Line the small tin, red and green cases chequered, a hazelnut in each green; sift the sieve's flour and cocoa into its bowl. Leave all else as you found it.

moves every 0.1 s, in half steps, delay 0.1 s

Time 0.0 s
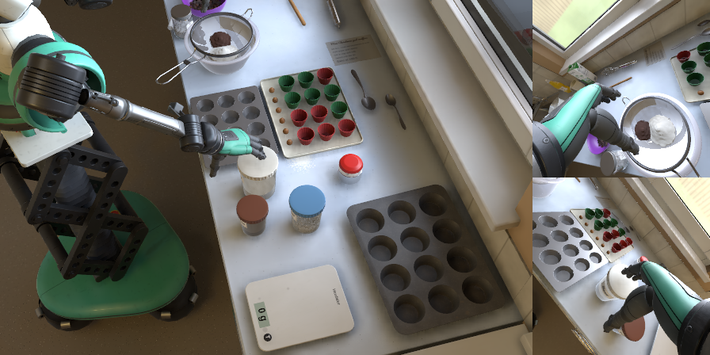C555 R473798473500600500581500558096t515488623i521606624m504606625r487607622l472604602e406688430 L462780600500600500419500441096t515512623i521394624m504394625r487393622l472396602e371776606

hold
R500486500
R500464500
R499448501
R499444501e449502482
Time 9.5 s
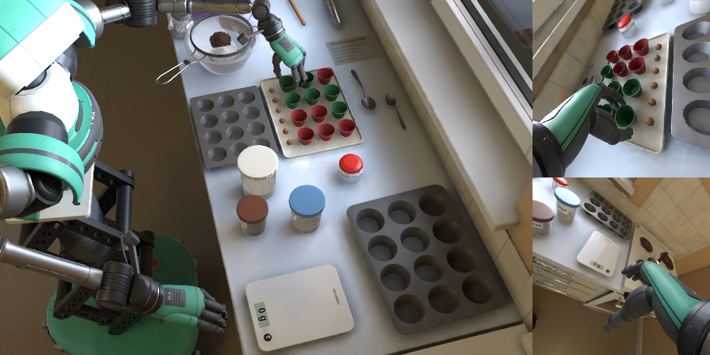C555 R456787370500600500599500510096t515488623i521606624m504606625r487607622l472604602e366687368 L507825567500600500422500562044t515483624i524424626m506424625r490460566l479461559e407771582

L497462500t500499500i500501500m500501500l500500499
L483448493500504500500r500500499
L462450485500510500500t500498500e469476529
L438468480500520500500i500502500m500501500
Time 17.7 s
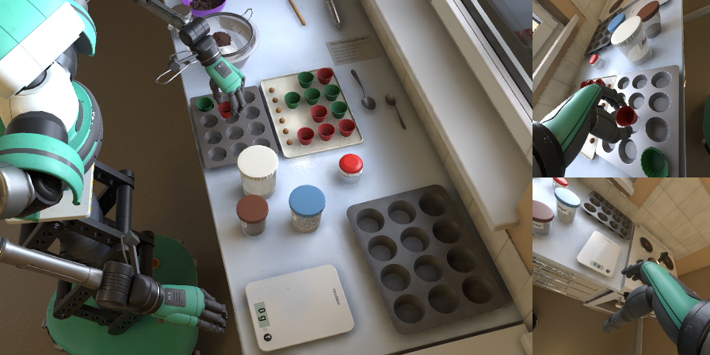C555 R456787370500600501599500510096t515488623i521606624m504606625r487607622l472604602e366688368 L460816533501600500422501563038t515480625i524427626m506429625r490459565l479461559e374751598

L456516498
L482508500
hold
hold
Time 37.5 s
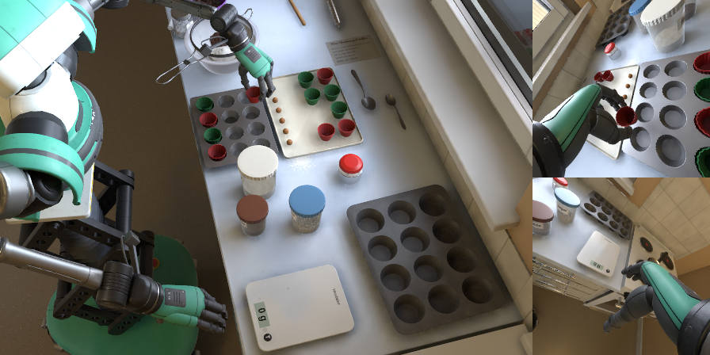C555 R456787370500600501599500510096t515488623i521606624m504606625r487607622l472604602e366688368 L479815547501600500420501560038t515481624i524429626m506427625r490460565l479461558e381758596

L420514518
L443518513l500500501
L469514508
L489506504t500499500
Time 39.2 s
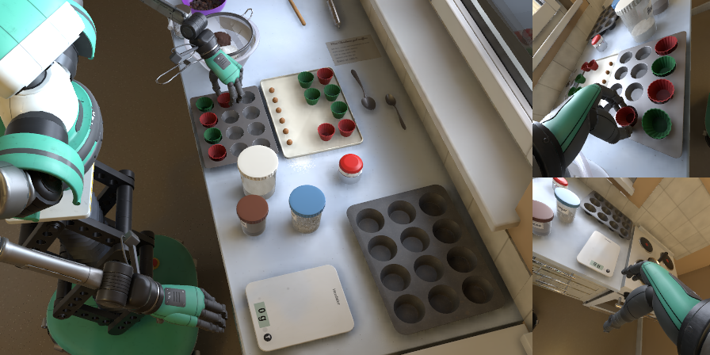C555 R456787370500600500599500510096t515488623i521606624m504606625r487607622l472604602e366688368 L464825550500600499420501559037t515480625i523429626m506428625r490460565l479461559e373750598

Lt500503500i500497500m500497500
Lt500507500i500493500m500495500
Lt500511500i500490500m500493500r500500501
Lt500511500m500494500
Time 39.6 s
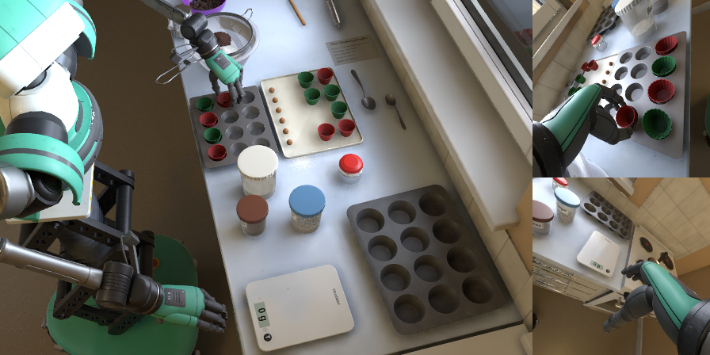C555 R456787370500600501599500510096t515488623i521606624m504606625r487607622l472604602e366688368 L464825550500600500420500559046t515484625i523424626m506423625r490460565l479461559e373750598

Li500496500
Lt500501500
Lt500496500m500499500
Lm500499500
Lt500499500
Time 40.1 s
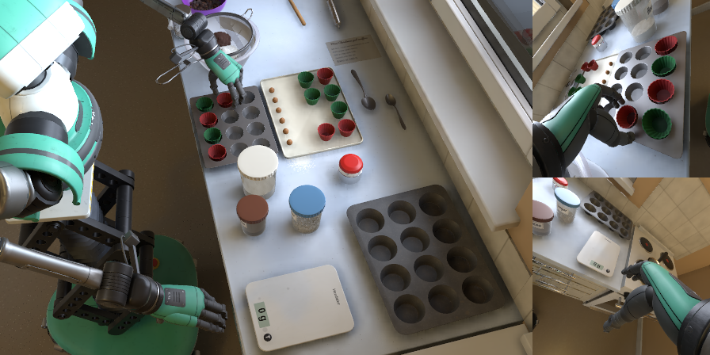C555 R456787370500600501599500510096t515488623i521606624m504606625r487607622l472604602e366688368 L464825550500600499420501559057t515490625i523418626m506418625r491460566l479461559e373750598

L500498500t500499500i500501500m500501500
L503486500m500501500r500500499l500500499
L506470502
L530468511500498500500
L564478522i500499500m500499500r500500501l500500501
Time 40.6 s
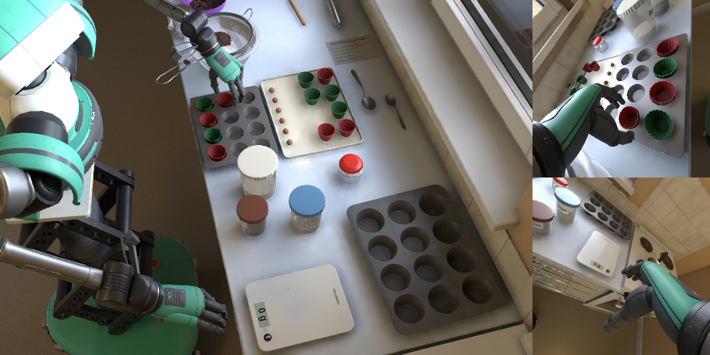C555 R456787370500600500599500510096t515488623i521606624m504606625r487607622l472604602e366688368 L465821551500600500419501559056t515490625i523419626m506419625r491460565l479461559e373750598

L590490528500498500500i500498500m500498500e559556485
L598498534501498501500
L600500535
L598500534501498499500
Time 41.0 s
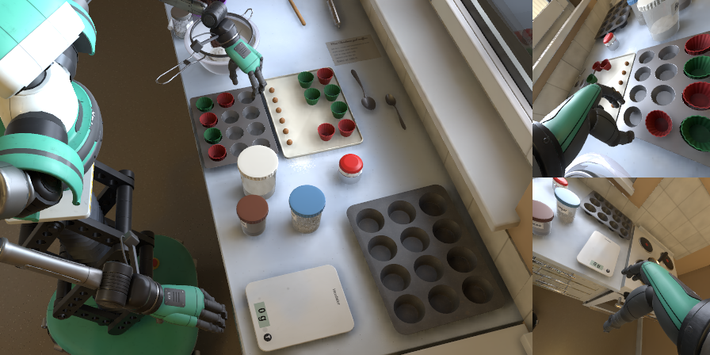C555 R456787370500600500599500510096t515488623i521606624m504606625r487607622l472604602e366688368 L483820557499600500419500558058t515490625i523417626m506417625r491460566l479461560e387762594

L598500534
L599500536501496499500
L599502536
L600502535
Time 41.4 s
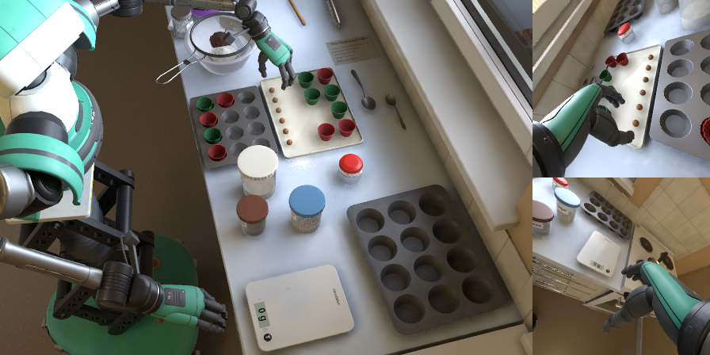C555 R456787370500600500599500510096t515488623i521606624m504606625r487607622l472604602e366688368 L503820564499600499418500557058t515490625i523417626m506417625r491460566l479461560e404769584

L588502530503498500500
L572500524
L546500517
L520500510
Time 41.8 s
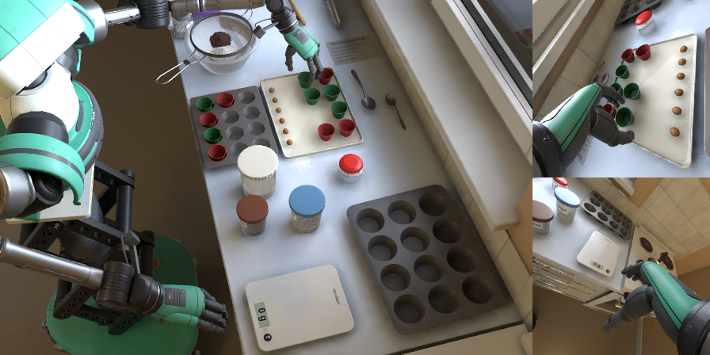C555 R456787370500600500599500510096t515488623i521606624m504606625r487607622l472604602e366688368 L520820570499600500417499556058t515490625i523417626m506417625r491460566l479461560e421767572

hold
hold
hold
hold
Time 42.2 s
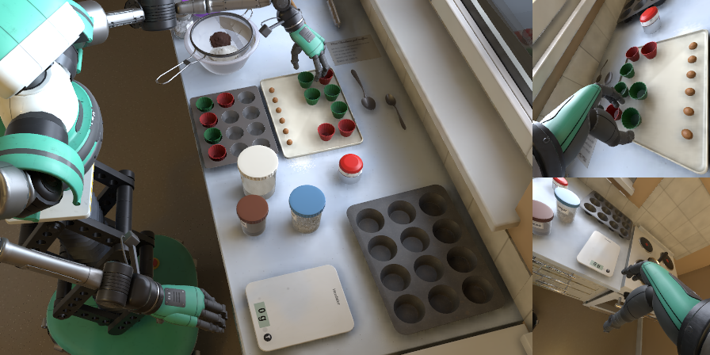C555 R456787370500600500599500510096t515488623i521606624m504606625r487607622l472604602e366688368 L521820571499600500417499556058t515490625i523417626m506417625r491460566l479461560e422766572

hold
L500508500
L497518500
L497524500
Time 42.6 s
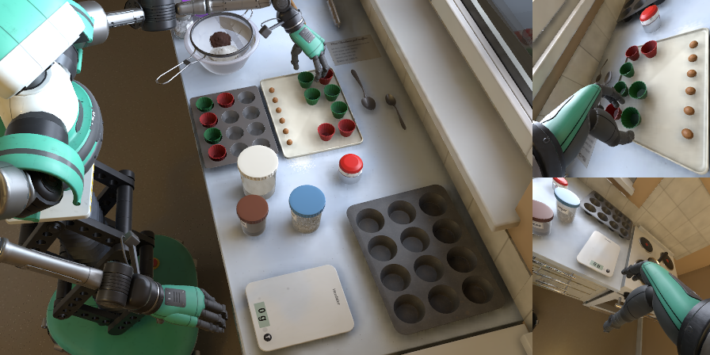C555 R456787370500600501599500510096t515488623i521606624m504606625r487607622l472604602e366688368 L521822571499600501417499556058t515490625i523417626m506417625r491460566l479461560e422767571

L499524501t500497500i500502500m500503500
L500516500t500495500i500504500m500505500
L500508500i500504500m500505500
Lt500496500i500505500m500505500
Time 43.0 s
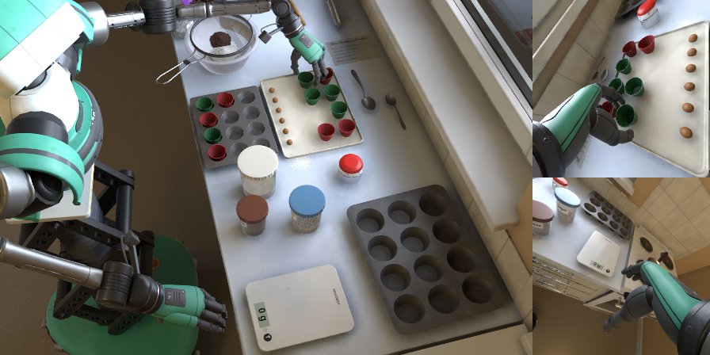C555 R456787370500600501599500510096t515488623i521606624m504606625r487607622l472604602e366688368 L521825571500600501417499556050t515486625i523420626m506421625r491460566l479461560e422768570

L500500500t500496500i500505500m500504500
Lt500496500m500503500
Lt500499500i500501500m500501500
L500496500i500501500r500500499l500500499
L500478500t500499500i500502500m500501500
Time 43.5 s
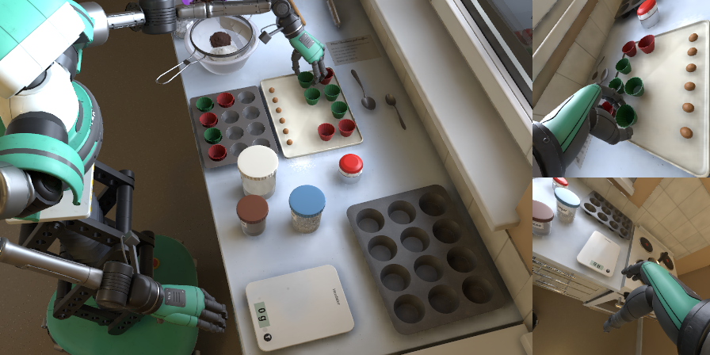C555 R456787370500600500599500510096t515488623i521606624m504606625r487607622l472604602e366688368 L521825571500600501417499556044t515483625i523424626m506425625r491460566l478461560e422768570

L496458499
L474448485t500498500e462492543
L447452466t500497500m500501500e432496562
L420472451i500502499
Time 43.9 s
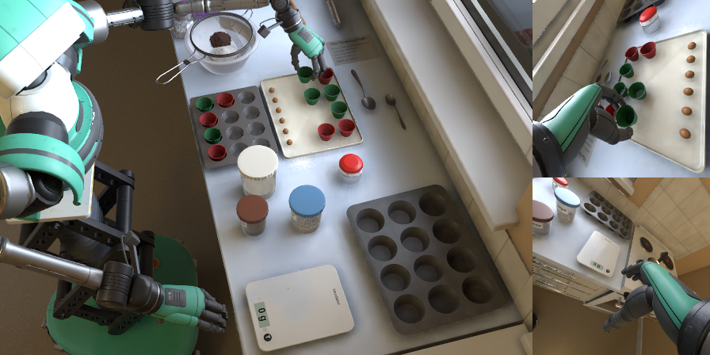C555 R456787370500600501599500510096t515488623i521606624m504606625r487607622l472604602e366688368 L518817569500600501417499556042t515483625i524425626m506426625r491460565l478461559e414767578

L407488442497498500500m500501500
L400498435
L400500435i500501500
L400500435
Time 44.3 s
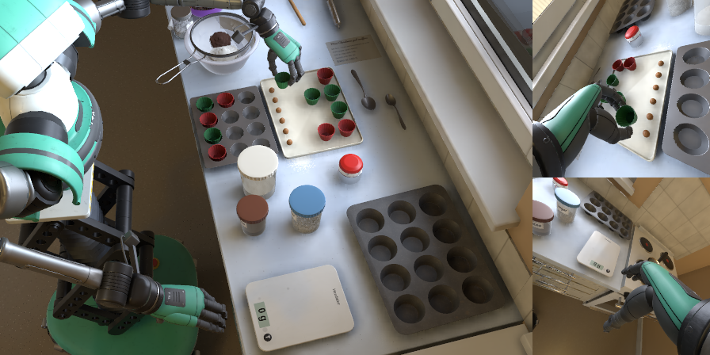C555 R456787370500600501599500510096t515488623i521606624m504606625r487607622l472604602e366688368 L499815556501600501416500555040t515481625i524426625m506427625r491460565l478461559e396766590

L401500437
L401502437
L404506439
L419514447
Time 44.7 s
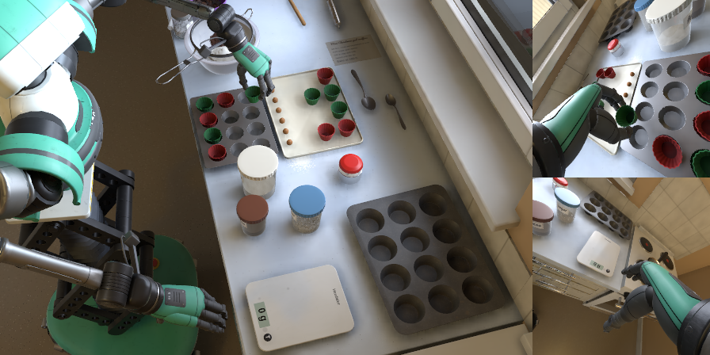C555 R456787370500600501599500510096t515488623i521606624m504606625r487607622l472604602e366688368 L479815543500600500416500555040t515481625i524426625m506427625r491460565l478461559e383759595

L438520459
L465516477
L487508491
hold
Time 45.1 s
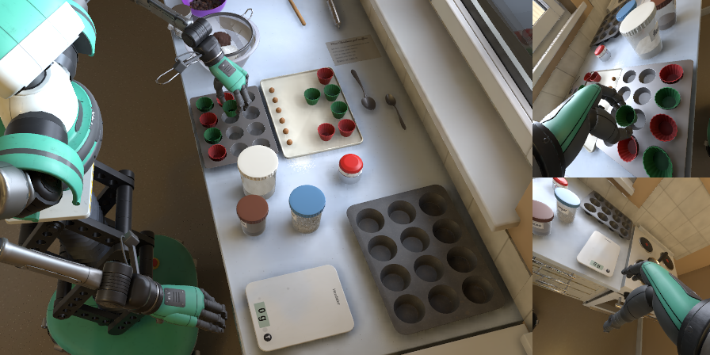C555 R456787370500600501599500510096t515488623i521606624m504606625r487607622l472604602e366688368 L468818536500600500416500555040t515481625i524426625m506427625r491460565l478461559e379757597

hold
hold
L497514500
L496528499
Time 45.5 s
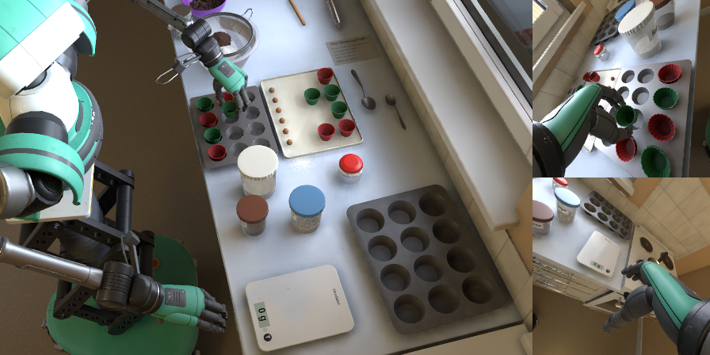C555 R456787370500600500599500510096t515488623i521606624m504606625r487607622l472604602e366688368 L468818536500600500417500555040t515481625i524426625m506427625r491460565l478461559e379757597

L496532499
L499526499t500499500
L500518500t500499500i500501500
Lt500501500i500499500m500499500
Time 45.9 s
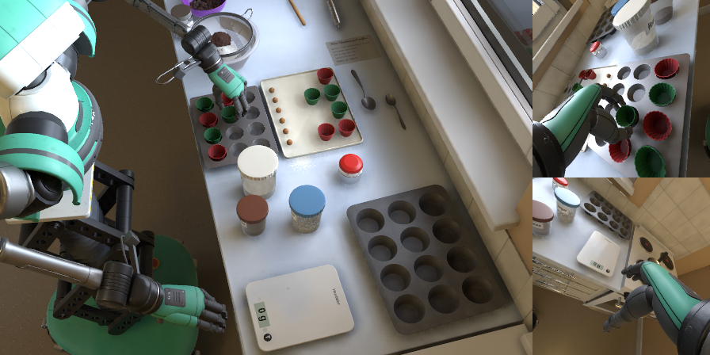C555 R456787370500600500599500510096t515488623i521606624m504606625r487607622l472604602e366688368 L467825536500600500417500555040t515481625i524426625m506427625r491460565l478461559e379759596

Lt500502500i500498500m500498500
Lt500503500i500497500m500497500
L500500500t500503500i500497500m500497500
Lt500505500i500495500m500494500
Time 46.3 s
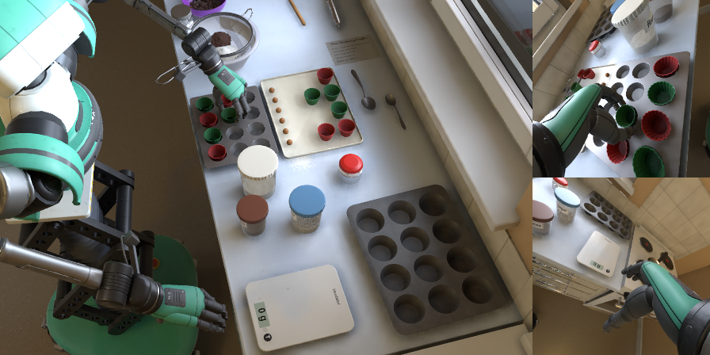C555 R456787370500600500599500510096t515488623i521606624m504606625r487607622l472604602e366688368 L467825536500600500417500555044t515483625i524423625m506425625r491460565l478461559e379759596

Lt500505500i500495500m500494500r500500501l500500501
hold
hold
hold
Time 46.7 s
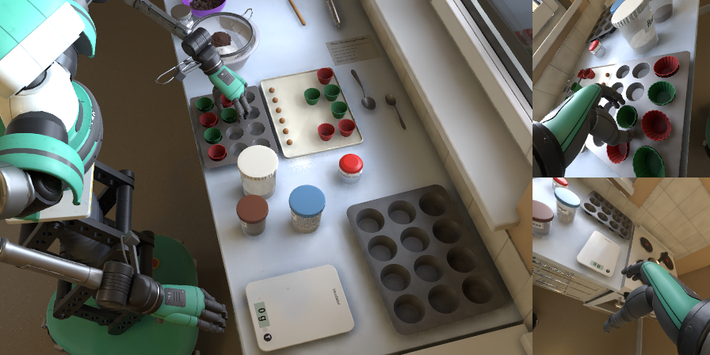C555 R456787370500600500599500510096t515488623i521606624m504606625r487607622l472604602e366688368 L467825536500600500417500555055t515489625i524418625m506418625r491460566l478461560e379760596

hold
L504480498l501500500
L515464495t500501499i500499500m500498500
L550466488500502500500e539518489
L585482482t500501500i500499500
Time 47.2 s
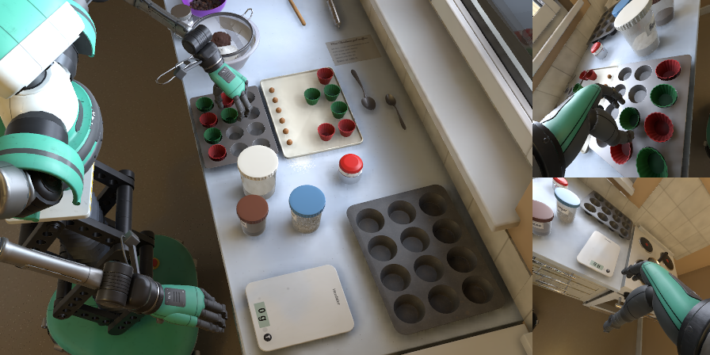C555 R456787370500600500599500510096t515488623i521606624m504606625r487607622l472604602e366688368 L469821535500600500417500555056t515489624i524418625m506418625r491460566l479461560e383761595

L608494475500502500500i500499500
L613500475501502499500
L613500475501504499500
L610500475
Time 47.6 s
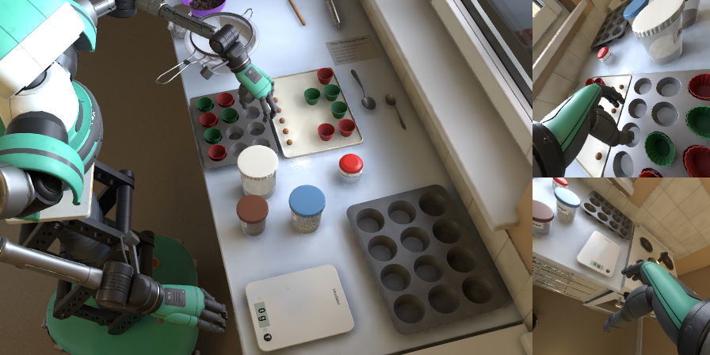C555 R456787370500600500599500510096t515488623i521606624m504606625r487607622l472604602e366688368 L491820531500600500418500557058t515490625i524417625m506417625r491460566l479461560e402771585

L610500475500502497500
L610502475500502497500
L612502476
L609502476501502499500
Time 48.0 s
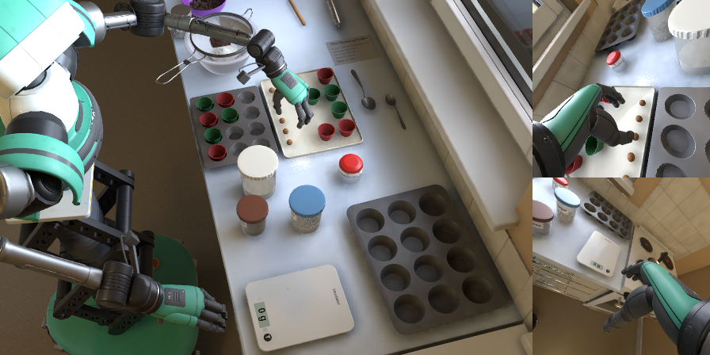C555 R456787370500600500599500510096t515488623i521606624m504606625r487607622l472604602e366688368 L514820525499600499419500559058t515490625i524417625m506417625r491460566l479461560e420773569

L595502480
L576500484
L545500492
L518500497
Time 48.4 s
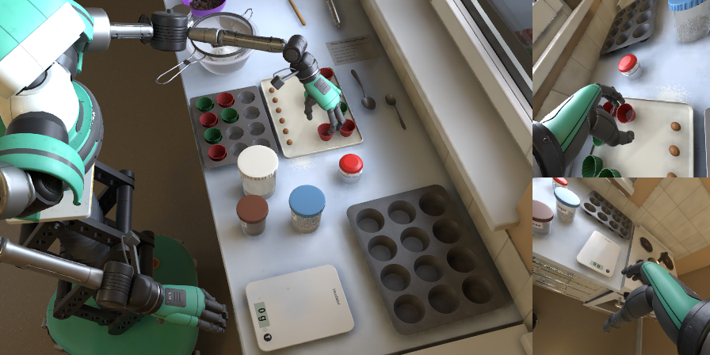C555 R456787370500600500599500510096t515488623i521606624m504606625r487607622l472604602e366688368 L532820521499600500420500559058t515490625i524417625m506417625r491460566l479461560e433768552

hold
hold
hold
hold
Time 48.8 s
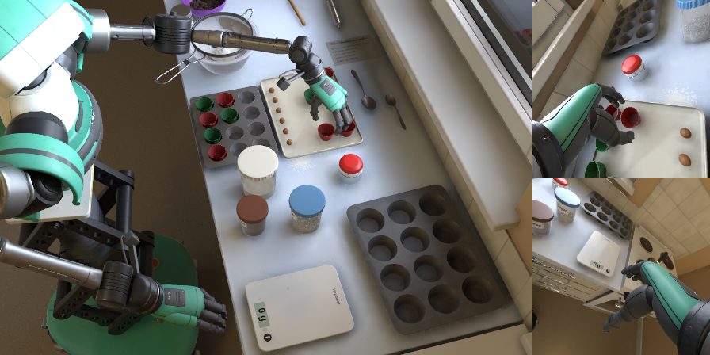C555 R456787370500600500599500510096t515488623i521606624m504606625r487607622l472604602e366688368 L533820521500600500419500559058t515490625i524417625m506417625r491460566l479461560e433769552

L503508500
L503516500500502500500
L503524500
L500524500t500498500i500503500m500503500
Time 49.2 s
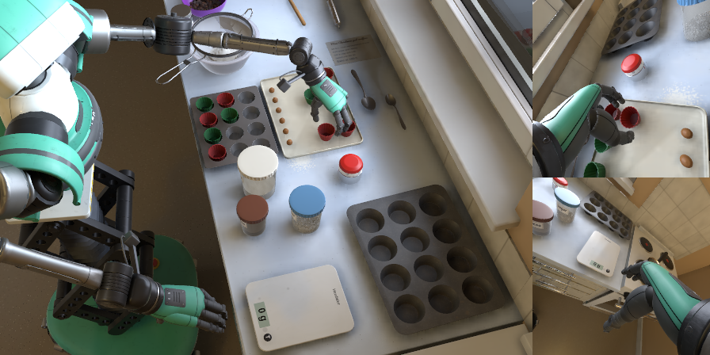C555 R456787370500600501599500510096t515488623i521606624m504606625r487607622l472604602e366688368 L534822521500600500420500560058t515490625i524417625m506417625r491460566l479461560e434769550

L500518500t500495500i500505500m500505500
L500508500i500505500m500505500
Lt500496500i500505500m500505500
L500500500t500496500i500505500m500505500
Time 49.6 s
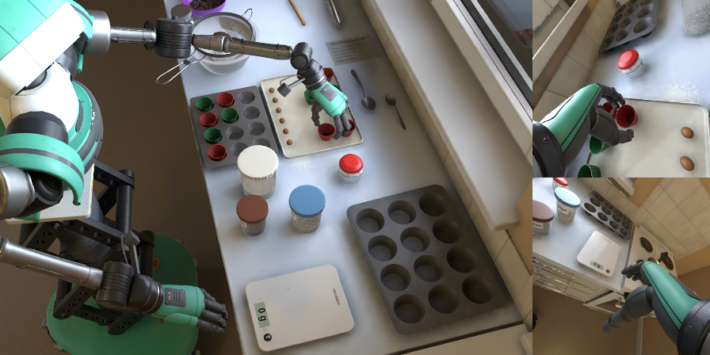C555 R456787370500600501599500510096t515488623i521606624m504606625r487607622l472604602e366688368 L534825521500600500420500560049t515486625i524422625m506421625r491460566l479461560e434770549

L500500500t500496500
Lt500499500i500501500m500501500
L500496500t500499500i500501500l500500499
L500478500m500501500r499500499
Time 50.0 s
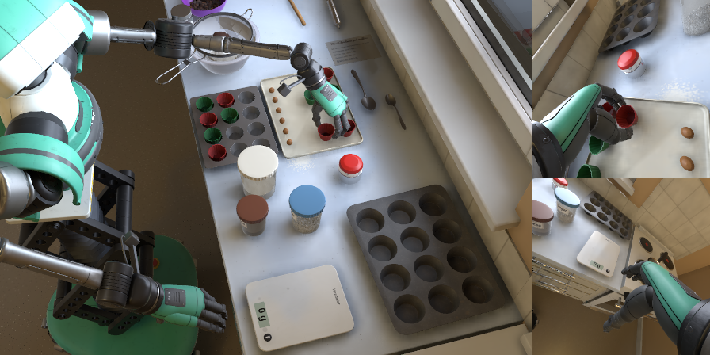C555 R456787370500600501599500510096t515488623i521606624m504606625r487607622l472604602e366688368 L534825521500600500420500560043t515483625i524425625m506425625r491460566l479461559e434770549

L494458500m500501500
L470448500t500498500i500502500l500500499e475496555
L439452502m500501500r500500499
L409470503
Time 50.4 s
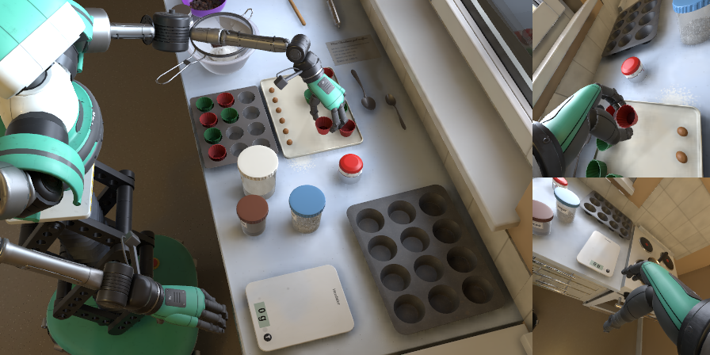C555 R456787370500600501599500510096t515488623i521606624m504606625r487607622l472604602e366688368 L528816521501600500420500560042t515483625i524426625m506426625r490460565l479461558e429769559

L391488503
L383500503t500498500m500501500
L382500500
L384500499i500502500
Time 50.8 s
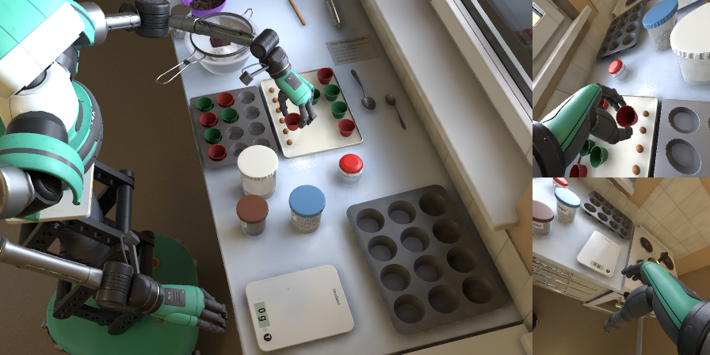C555 R456787370500600501599500510096t515488623i521606624m504606625r487607622l472604602e366688368 L505815521501600500420501560040t515482625i524426625m506427625r490460564l479461558e413773576

L385500500e420484563
L385504503r500500501
L388506503
L405514502l500500501
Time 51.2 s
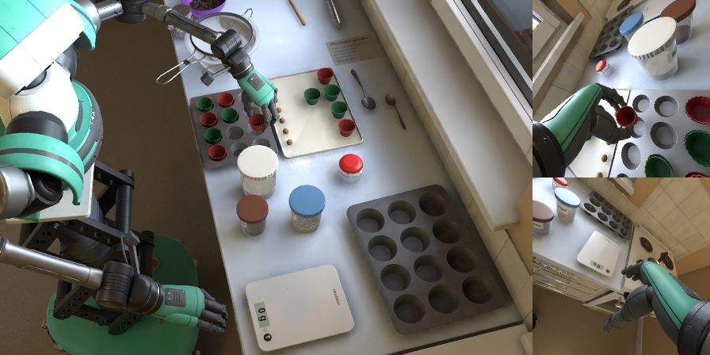C555 R456787370500600501599500510096t515488623i521606624m504606625r487607622l472604602e366687368 L482815521501600500420501560039t515481625i524427626m506427625r490460565l479461558e396769588

L428520500
L457516500
L482508500
L497502500
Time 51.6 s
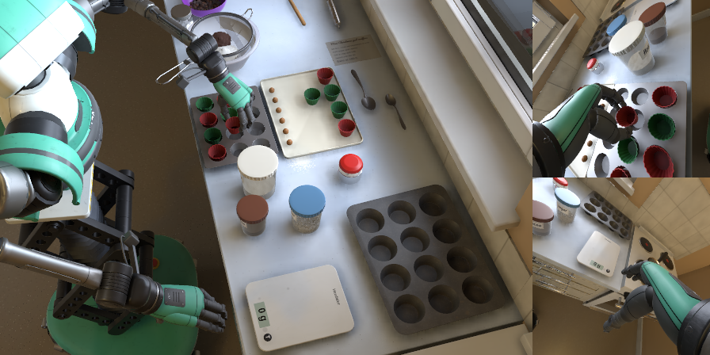C555 R456787370500600501599500510096t515488623i521606624m504606625r487607622l472604602e366687368 L471818521501600500420501560039t515481625i524427626m506427625r490460565l478461559e389766592

hold
hold
hold
L500514500
L500528500
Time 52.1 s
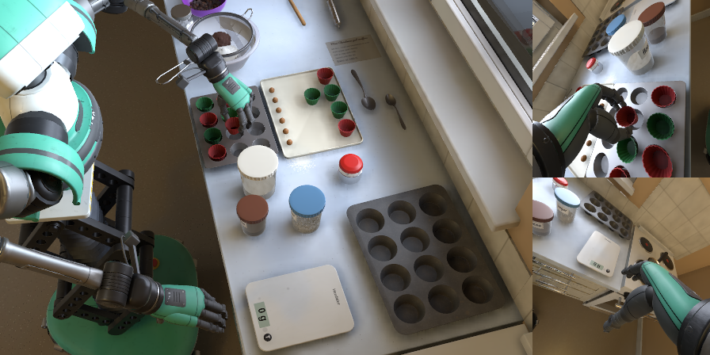C555 R456787370500600501599500510096t515488623i521606624m504606625r487607622l472604602e366687368 L471818521500600500420500560039t515481625i524427626m506427625r490460565l478461559e389766592

L499532499
L499526499
L500516500
L500508500t500501500i500499500m500499500
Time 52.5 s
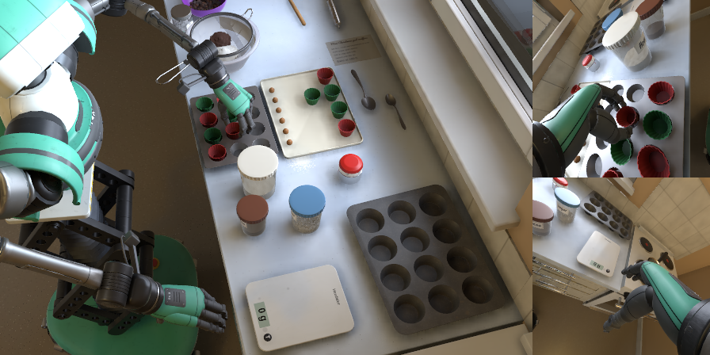C555 R456787370500600500599500510096t515488623i521606624m504606625r487607622l472604602e366687368 L471825521500600500420500560039t515481625i524427626m506427625r490460565l478461559e389768591

Lt500502500i500498500m500498500
Lt500503500i500497500m500497500
Lt500503500i500497500m500497500
Lt500505500i500494500m500494500
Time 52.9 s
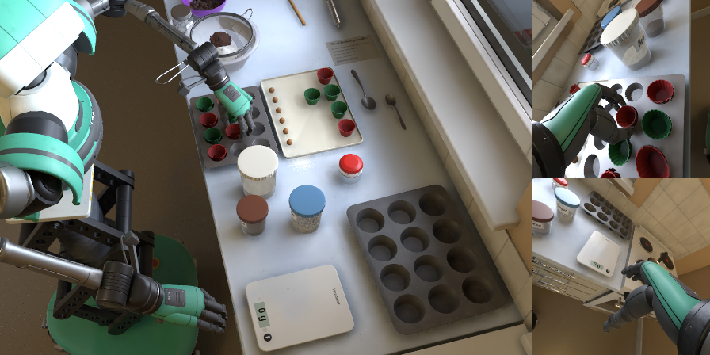C555 R456787370500600500599500510096t515488623i521606624m504606625r487607622l472604602e366687368 L471825521500600500420500560043t515483625i524425626m506425625r490460565l478461559e389769591

Lt500505500i500493500m500494500
Li500495500m500495500r500500501
hold
hold
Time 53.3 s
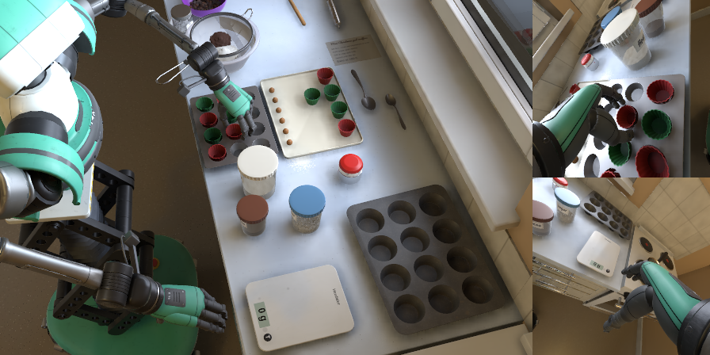C555 R456787370500600500599500510096t515488623i521606624m504606625r487607622l472604602e366687368 L471825521500600500420500560055t515488625i524418626m506418625r490460566l478461559e389768591

hold
L504480501
L513464503501498499500t500501500i500498500m500498500
L538466512501490499500
L565482517500480500500
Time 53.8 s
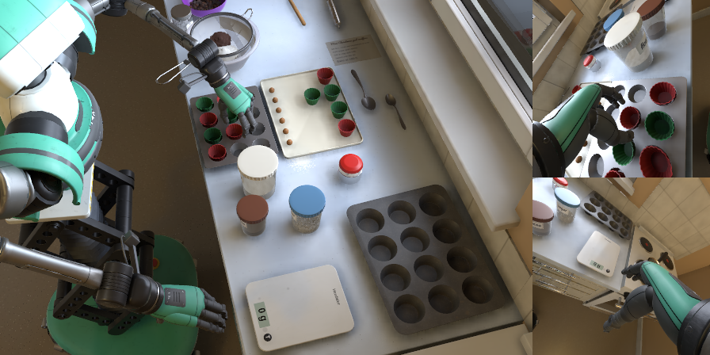C555 R456787370500600500599500510096t515488623i521606624m504606625r487607622l472604602e366687368 L473821522501600500419500559057t515489625i524417626m506417625r490460566l478461559e390768591

L589496523500474500500
L602500526500470500500
L608500529500470500500e563516462
L608500529500470500500
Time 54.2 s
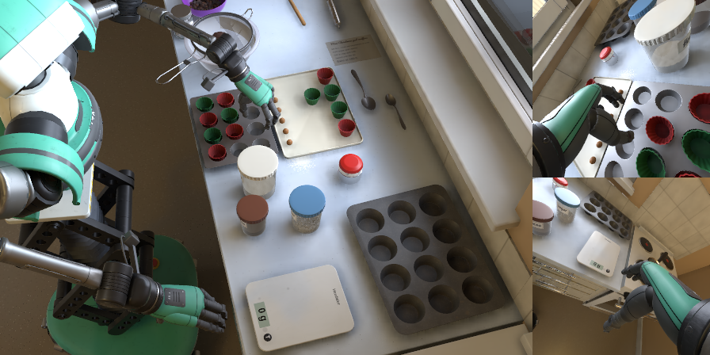C555 R456787370500600500599500510096t515488623i521606624m504606625r487607622l472604602e366687368 L492820527500600500409500542058t515489625i524416626m506417625r490460566l478461559e402773584

L608500529501470499500
L608500529501468499500
L610500530501468499500
L610502530501470499500
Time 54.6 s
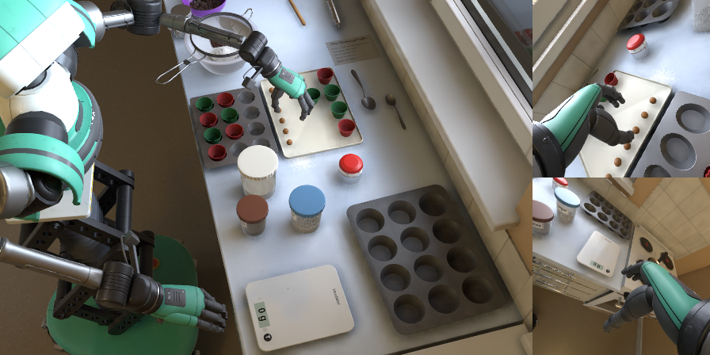C555 R456787370500600500599500510096t515488623i521606624m504606625r487607622l472604602e366687368 L514820533499600500402499522058t515489625i524416626m506417625r490460566l478461559e416774573

L610502530501470499500
L605500529503470497500
L591500524503474497500
L572500518503480497500
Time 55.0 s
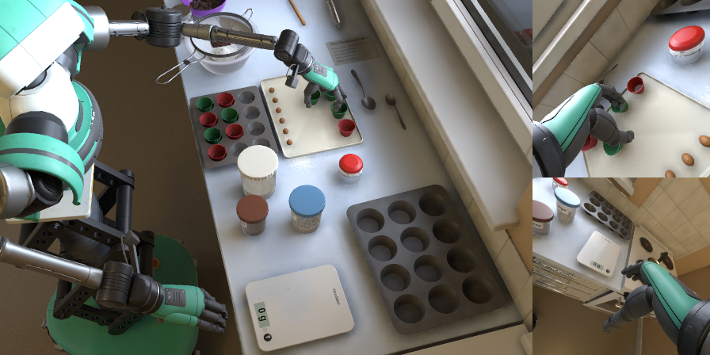C555 R456787370500600500599500510096t515488623i521606624m504606625r487607622l472604602e366687368 L536820539499600500400499501058t515489625i524416626m506417625r490460566l478461559e431769556

L543500511501488499500
L519498506501494499500
hold
hold
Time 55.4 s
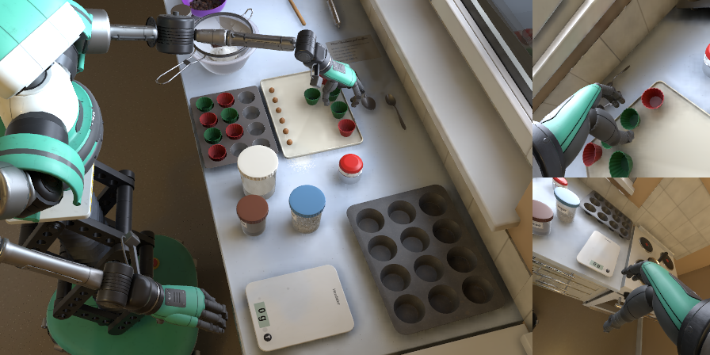C555 R456787370500600501599500510096t515488623i521606624m504606625r487607622l472604602e366688368 L544820541499600500400499493058t515489625i524416626m506417625r490460566l478461559e436765548

hold
hold
hold
L497508503
L495518506
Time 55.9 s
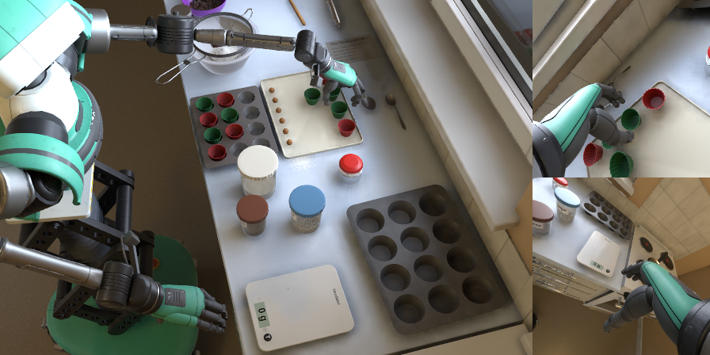C555 R456787370500600501599500510096t515488623i521606624m504606625r487607622l472604602e366688368 L544820541500600500400500493058t515489625i524416626m506417625r490460566l478461559e435766549

L496524504
L499524501t500498500i500503500m500503500
L500516500t500496500i500505500m500505500
L500508500
